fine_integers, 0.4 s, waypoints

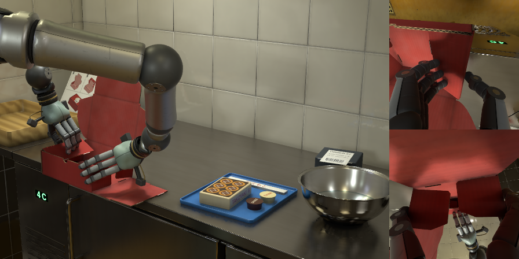R 503 -92 47, 1 82 -58, -100 6 7, 126, tips 0 -93 133, 23 90 136, 0 98 132, -23 92 134. L 501 108 75, 22 -19 -96, 4 98 -19, 40, tips 0 29 145, 23 -36 146, 0 -29 147, -23 -20 146. Base. Camera -558 -1325 632, 73 63 -28, 65 -76 0
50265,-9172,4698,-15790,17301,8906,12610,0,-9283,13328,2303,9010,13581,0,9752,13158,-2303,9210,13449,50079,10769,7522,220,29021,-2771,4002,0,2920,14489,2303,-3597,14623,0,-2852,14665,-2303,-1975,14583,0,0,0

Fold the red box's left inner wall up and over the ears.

50280,-8933,4674,-15774,17336,8863,12591,0,-7889,14112,2303,8433,13922,0,8962,13707,-2303,8417,13937,50437,10697,7982,365,30114,-3684,4547,0,3226,14487,2303,-3173,14617,0,-3066,14658,-2303,-3081,14690,3,-4,-3
